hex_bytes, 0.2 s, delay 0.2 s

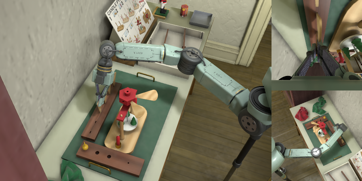R -137 1024 840, -15 87 -46, 95 0 -31, 2. Base. Camera 1910, 2 75 66, 100 -3 0

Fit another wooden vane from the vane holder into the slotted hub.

7868277198207EE7ADFFF800800800
